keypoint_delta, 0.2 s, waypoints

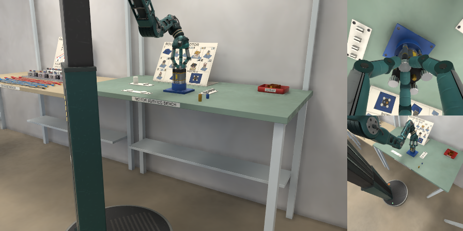R 39 165 1646, 1 100 0, -83 1 55, 16, tips 0 -17 151, 14 8 151, -14 8 151. Base. Camera 1166, 0 26 96, 100 0 0

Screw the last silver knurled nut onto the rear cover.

R502497500487501509508500490t500502499i496498498m504498498 B500500500
